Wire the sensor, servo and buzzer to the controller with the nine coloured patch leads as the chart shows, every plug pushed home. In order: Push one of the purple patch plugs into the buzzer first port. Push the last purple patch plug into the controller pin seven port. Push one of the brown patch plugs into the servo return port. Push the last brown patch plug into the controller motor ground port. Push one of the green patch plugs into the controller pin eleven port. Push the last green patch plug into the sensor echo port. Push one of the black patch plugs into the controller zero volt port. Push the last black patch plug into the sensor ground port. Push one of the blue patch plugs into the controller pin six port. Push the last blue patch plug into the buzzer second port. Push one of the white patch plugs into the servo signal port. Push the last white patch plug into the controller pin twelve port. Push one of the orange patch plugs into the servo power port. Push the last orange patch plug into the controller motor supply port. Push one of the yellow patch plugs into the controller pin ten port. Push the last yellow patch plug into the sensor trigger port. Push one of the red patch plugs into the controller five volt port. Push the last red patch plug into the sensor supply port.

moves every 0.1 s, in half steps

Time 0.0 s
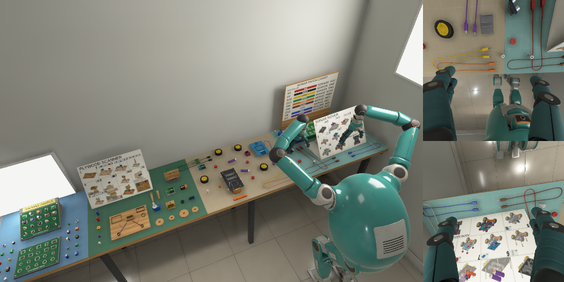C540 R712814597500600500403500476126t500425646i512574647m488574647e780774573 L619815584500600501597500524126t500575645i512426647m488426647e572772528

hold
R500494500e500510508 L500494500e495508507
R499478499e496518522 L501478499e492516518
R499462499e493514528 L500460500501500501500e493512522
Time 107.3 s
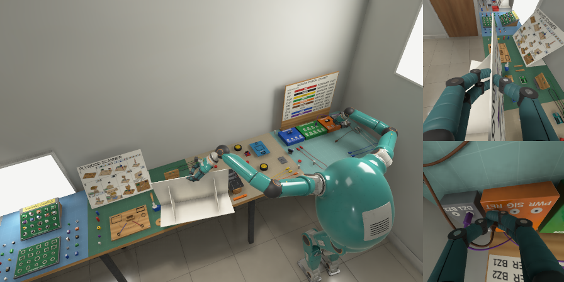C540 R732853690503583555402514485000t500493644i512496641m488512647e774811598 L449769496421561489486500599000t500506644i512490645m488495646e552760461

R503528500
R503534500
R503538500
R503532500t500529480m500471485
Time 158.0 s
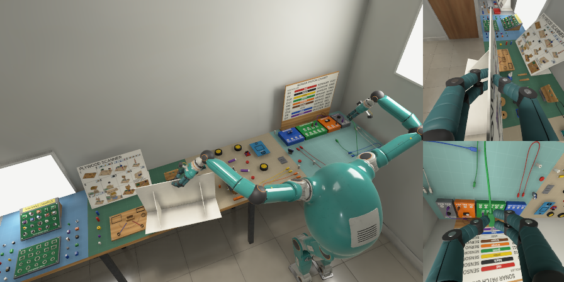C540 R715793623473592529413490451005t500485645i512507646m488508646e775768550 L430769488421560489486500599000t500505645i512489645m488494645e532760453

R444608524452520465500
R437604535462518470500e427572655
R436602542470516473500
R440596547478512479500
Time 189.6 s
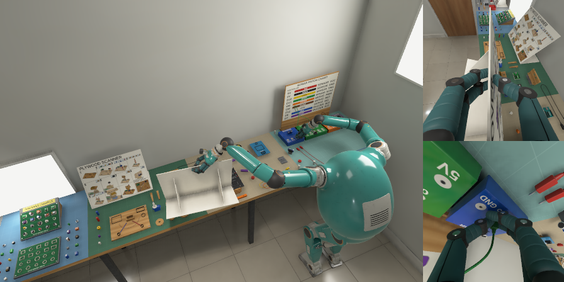C540 R645855662454584528465512407000t500494643i512495641m488512647e743816627 L456769510421560489486500599000t500505645i512489645m488494645e558760475

hold
R503518500
R503512497
R503512497
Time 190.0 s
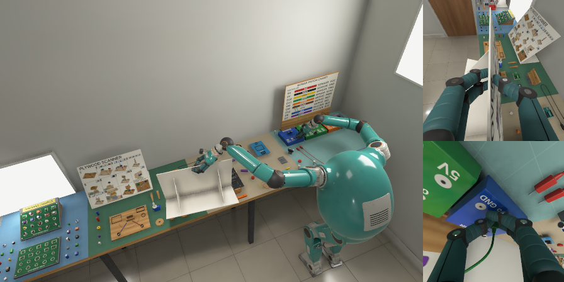C540 R645855661455585528465511407000t500494643i512495641m488512647e743816627 L456769510421560489486500599000t500505645i512489645m488494645e558760475

hold
hold
R503506500t500514493i500494497m500484494
R503502500t500501500i500499500m500499500
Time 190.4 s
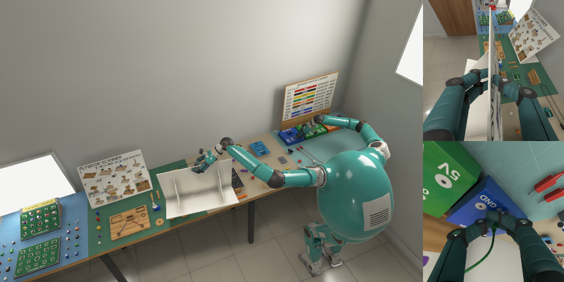C540 R645855661455585527465511407000t500493643i512496641m488513648e743816627 L455769510421560489486500599000t500505645i512489645m488494645e558760475

R503498500t500499500i500501500m500501500
R503496500t500498500i500502500m500502500
Rt500497499i500503499m500503499
R501494499t500495500i500512502m500504499
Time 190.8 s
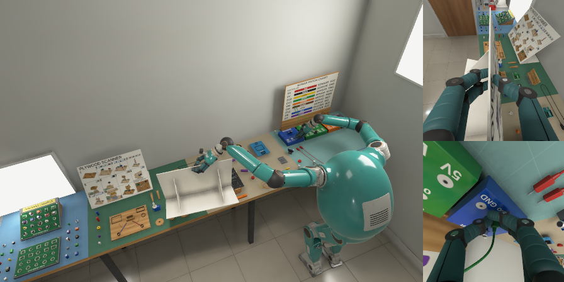C540 R645854661456586527465511407000t500490643i512498641m488517648e743815627 L456769510421560489486500599000t500505645i512489645m488494645e558760475

R503476497t500494501i500515504m500503498
R507452496t500494502i500515505m500501499
R515426492496506501500i500510504m500499500
R520408487490514504500t500497501i500506502
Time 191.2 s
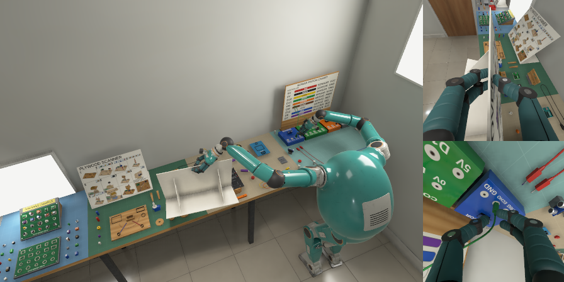C540 R647842660456586527462509408015t500484645i512514646m488518647e744811628 L456769510421560489486500599000t500505645i512489645m488494645e558760475

R529398482478534509500i500504501m500499500e515446502
R535404476467556514500
R540436472461570516500
R541472471455576516500
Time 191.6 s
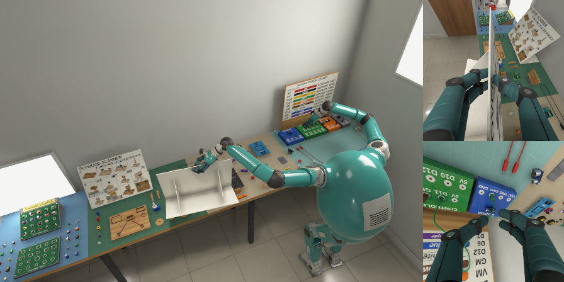C540 R655825654457587524427483434017t500483645i512517647m488517647e748801628 L455769510421560489486500599000t500505645i512489645m488494645e558760475

R541492468454580518500
R543498467455582516500t500499500
R546502467457582515500
R547502466457582515500
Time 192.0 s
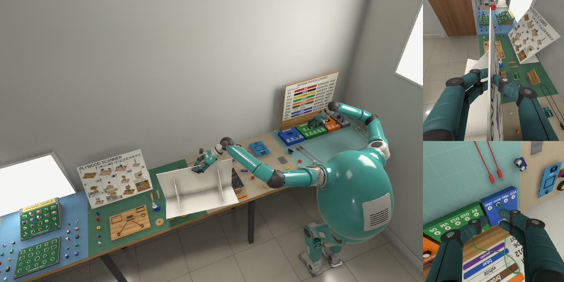C540 R665824647460589521408460497018t500482645i512517647m488517647e755802626 L455769510421560489486500599000t500505645i512489645m488494645e558760475

R550500463457584515500e545494484
R550500460457582515500e548492481
R551500461457584512500e549490480
R550502463458582511500
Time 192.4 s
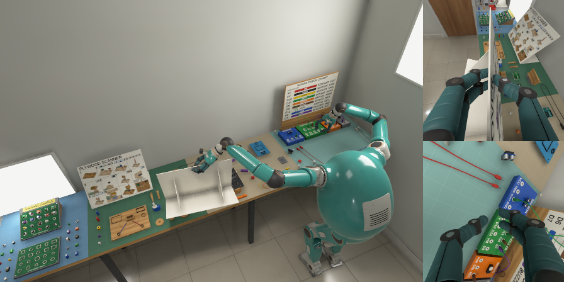C540 R676824638462591517432460562018t500482645i512517647m488517647e765801622 L456769510421560489486500599000t500505645i512489645m488494645e558760475

R544500465463574509500
R537500472469564507500
R526500481477550505500
R516500488484532503500
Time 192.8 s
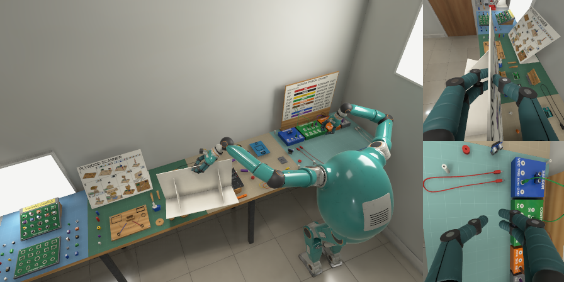C540 R683824633464592515468473591018t500482645i512517647m488517647e772798618 L456769510421560489486500599000t500505645i512489645m488494645e558760475

R507500493491516502500
R501502499497506500500
hold
hold
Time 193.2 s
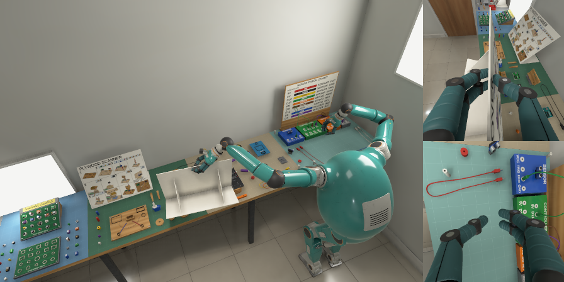C540 R683824632465592514472475593018t500482645i512517647m488517647e773798617 L456769510421560489486500599000t500505645i512489645m488494645e558760475

hold
B500502500
B501506500
B502510500
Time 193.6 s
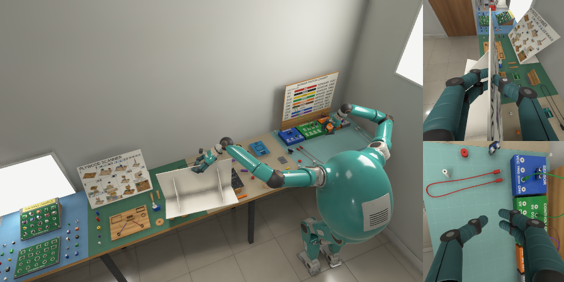C540 R683824632465592514472475593018t500482645i512517647m488517647e772798617 L455768510421560489486500599000t500505645i512489645m488494645e557760475

B503514500
B503518500
B504522500
B504525500
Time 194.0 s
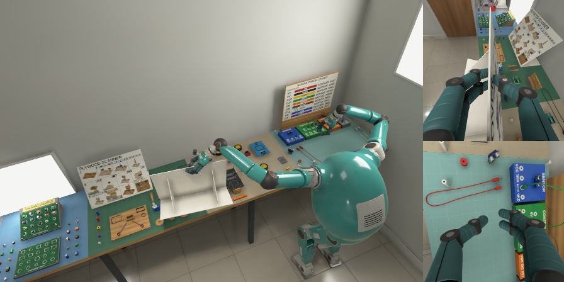C540 R674824631465592514472475593018t500482645i512517647m488517647e764798616 L446768509421560489486500599000t500505645i512489645m488494645e549760474

B505528500
R500500500 B506530500
B506533500
B506535500
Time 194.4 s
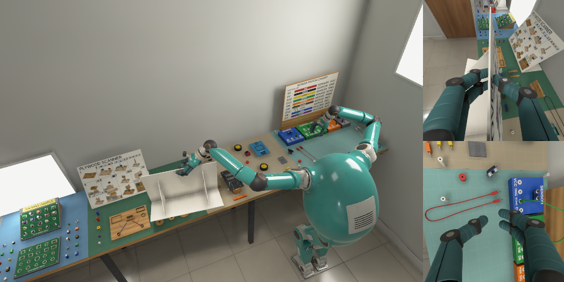C540 R662824629465592514472475593018t500482645i512517647m488517647e751798614 L434769507421560489486500599000t500505645i512489645m488494645e536760472

B506537499
B507537499
B507537500
B507538500
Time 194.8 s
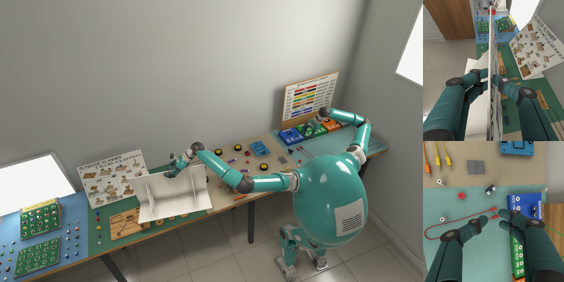C540 R643825626465592514472475593018t500482645i512517647m488517647e735798612 L415769505421560489486500599000t500505645i512489645m488494645e520760469

B507538500
B506537500
B506536500
B506533500
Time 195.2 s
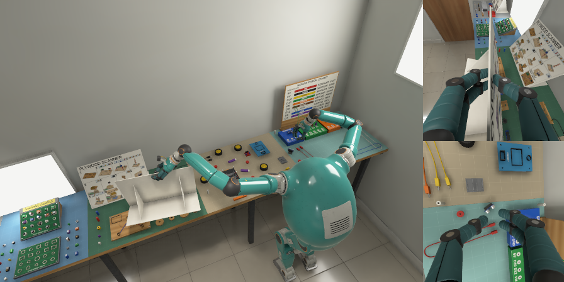C540 R627824624465592514472475593018t500482645i512517647m488517647e719798609 L399769502421561489486500599000t500505645i512489645m488494645e503760467

B506532500
B505530500
B505527500
B505524500
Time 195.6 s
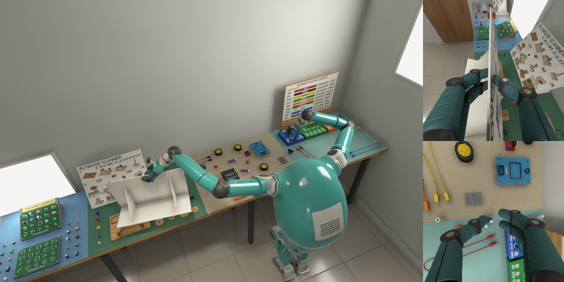C540 R615824622465593514472475593018t500482645i512517647m488517647e706798607 L386769500421561489486500599000t500505645i512489645m488494645e490760465

B504520500
B503516500
B502512500
B501508500
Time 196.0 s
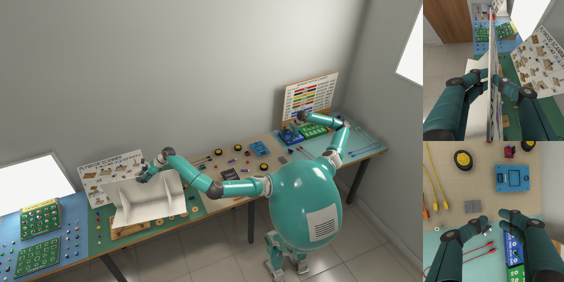C540 R608824621465593514472475593018t500482645i512517647m488517647e698798606 L380769499421561489486500599000t500505645i512489645m488494645e483760464

B500504500
hold
B501501500
B501502500
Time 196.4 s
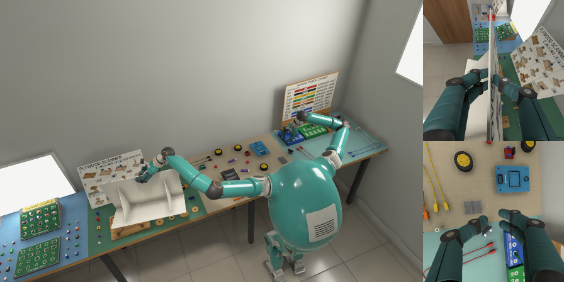C540 R608824621465592514472475593018t500482645i512517647m488517647e697798606 L380768499421560489486500599000t500505645i512489646m488494645e482760464

B501503500
B500504500
B500505500
B501506500
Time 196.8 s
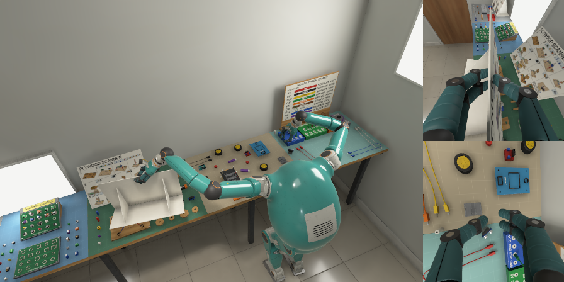C540 R606824621465592514472475593018t500482645i512517647m488517647e696798606 L378769499421560489486500599000t500505645i512489645m488494645e480760463

B502506500
B502507500
B501508500
B501508499
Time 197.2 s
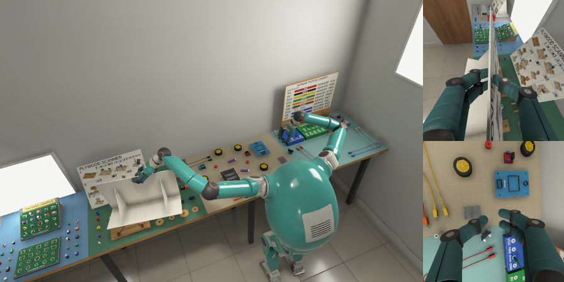C540 R602825620465592514472475593018t500482645i512517647m488517647e692798605 L374769499421560489486500599000t500505645i512489645m488494645e477760463

B501508500
B502509500
B502510500
B502510500
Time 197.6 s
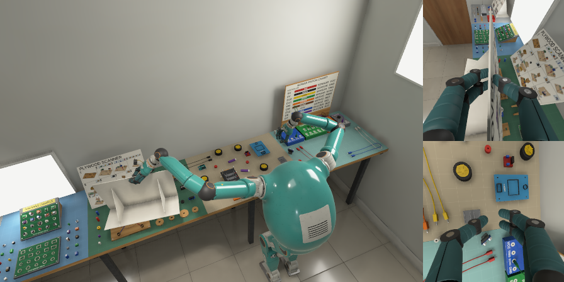C540 R598825620465592514472475593018t500482645i512517647m488517647e689798605 L370769498421560489486500599000t500505645i512489645m488494645e473760463

B502510500
B502511500
B502511500
B502510500
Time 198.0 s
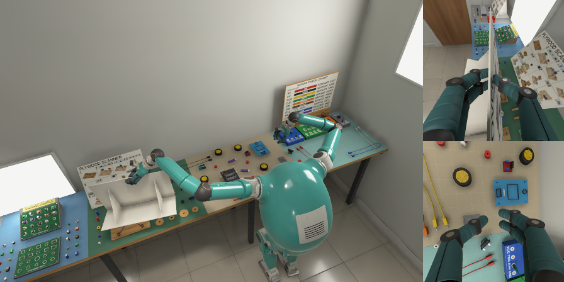C540 R594824619465592514472475593018t500482645i512517647m488517647e684798604 L366769498421561489486500599000t500505645i512489646m488494645e468760462

B502510500
B502511500
B501511500
B501510500
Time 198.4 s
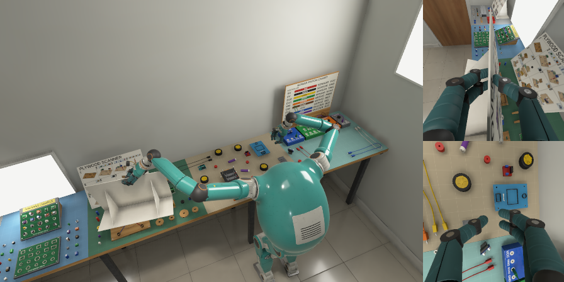C540 R589824618465592514472475593018t500482645i512517647m488517647e679798603 L361769497421561489486500599000t500505645i512489646m488494645e464760461

B502509500
B502509500
B502508500
B501508500
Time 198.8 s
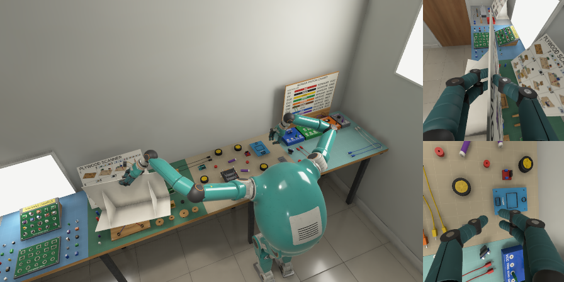C540 R586825618465592514472475593018t500482645i512517647m488517647e675798603 L358769497421560489486500599000t500505645i512489646m488494645e460760461

B501507500
B501507500
B501506500
B501505500
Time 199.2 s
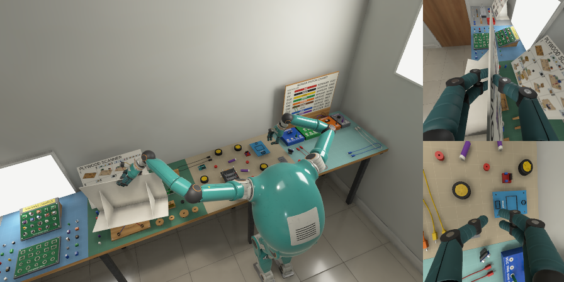C540 R583824617465592514472475593018t500482645i512517647m488517647e672798602 L354769496421561489486500599000t500505645i512489646m488494645e457760460

B501504500
B501503500
B500502500
B500502500
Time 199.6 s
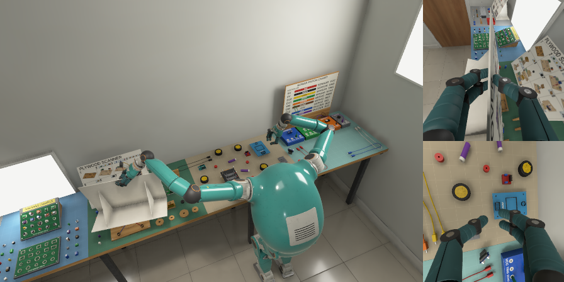C540 R581825617465592514472475593018t500482645i512517647m488517647e671798602 L353769496421560489486500599000t500505645i512489646m488494645e455760460

hold
hold
hold
hold
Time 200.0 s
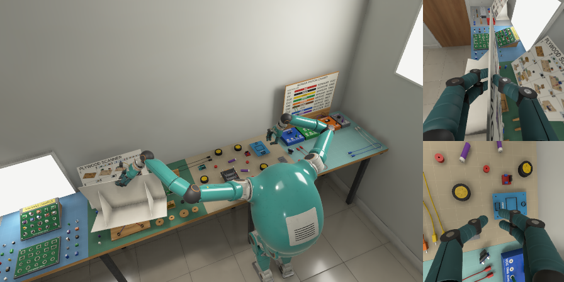C540 R581824617465592514472475593018t500482645i512517647m488517647e671798602 L353769496421560489486500599000t500505645i512489646m488494645e455760460

hold
hold
hold
hold
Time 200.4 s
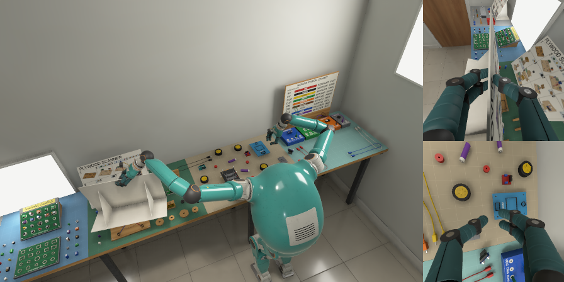C540 R581824617465592514472475593018t500482645i512517647m488517647e671798602 L353769496421560489486500599000t500505645i512489646m488494645e455760460

hold
hold
hold
hold
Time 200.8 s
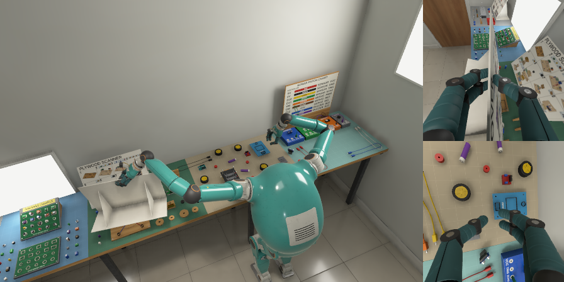C540 R581824617465592514472475593018t500482645i512517647m488517647e671798602 L353769496421560489486500599000t500505645i512489646m488494645e455760460

hold
hold
hold
hold
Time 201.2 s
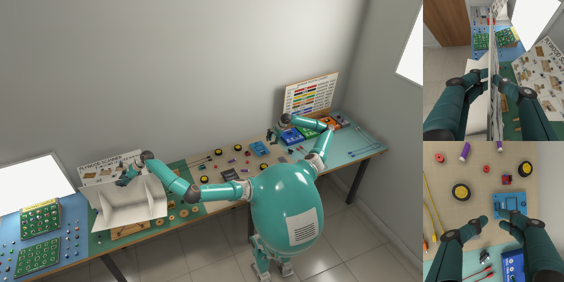C540 R581824617465592514472475593018t500482645i512517647m488517647e671798602 L353769496421560489486500599000t500505645i512489646m488494645e455760460

hold
hold
hold
B498502500
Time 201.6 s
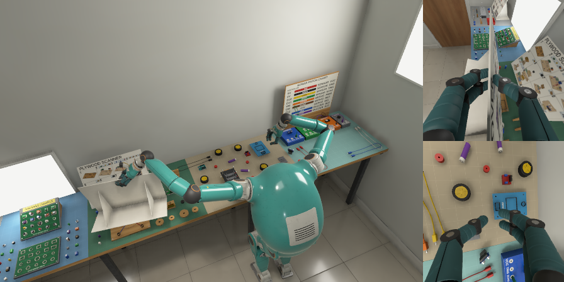C540 R581824617465592514472475593018t500482645i512517647m488517647e671798602 L353769496421560489486500599000t500505645i512489646m488494645e455760460

B491509500
B483517500
B479521500
B481519500
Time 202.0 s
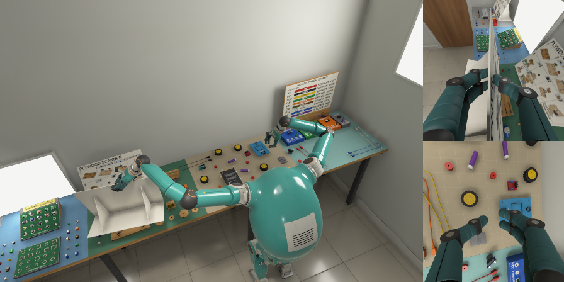C540 R576824607465592514472475593018t500482645i512517647m488517647e667798594 L348769486421561489486500599000t500505645i512489646m488493645e451760452

B488511500
B497504500
B501502500
B502506500
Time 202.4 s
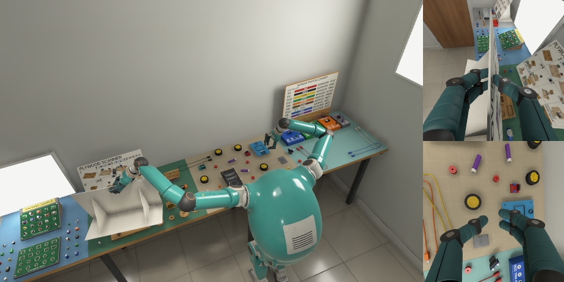C540 R575825606465592514472475593018t500482645i512517647m488517647e665798590 L347768485421560489487500599000t500505645i512489646m488494645e449760448

B501512500
B500516500
B499520500
B499523500
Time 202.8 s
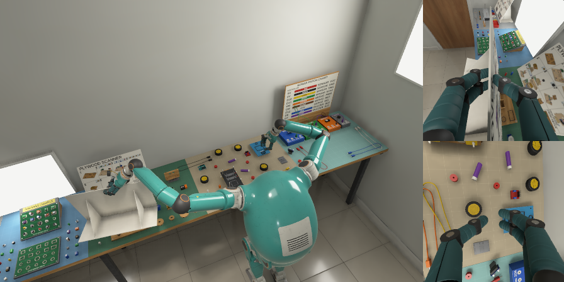C540 R568825603465592514472475593018t500482645i512517647m488517647e659798588 L340769482421560489486500599000t500505645i512490646m488493645e443760446

B500526500
B500529500
B500531500
B500533500
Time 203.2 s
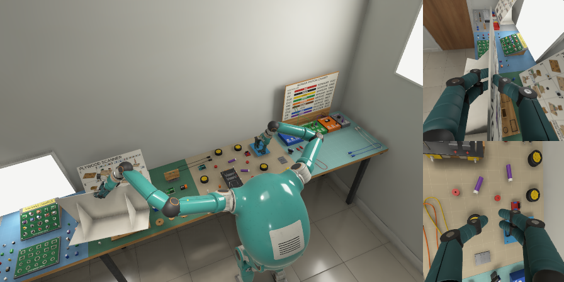C540 R556824599465592514472475593018t500482645i512517647m488517647e647798584 L328769478421560489486500599000t500505645i512490646m488493645e431760442

B500535500
B500537500
B501538500
B501538500
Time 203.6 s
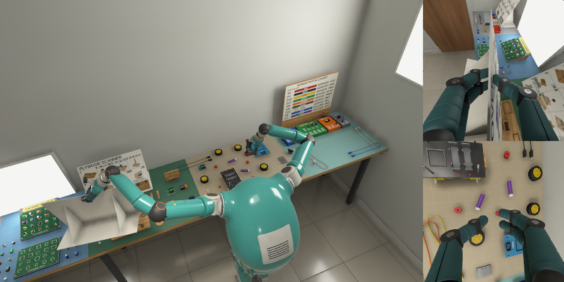C540 R540824594465592514472475593018t500482645i512517647m488517647e632798580 L312769473421561489486500599000t500505645i512490646m488493645e416760437

B500538500
B500538500
B500537500
B500537500
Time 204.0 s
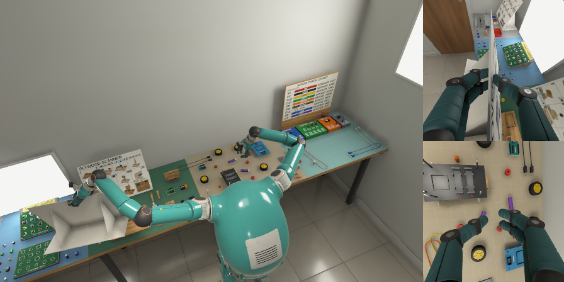C540 R527824589465592514472475593018t500482645i512517647m488517647e616798574 L298769468421561489486500599000t500505645i512490646m488493645e401760432

B500535500
B500532500
B500530500
B500528500
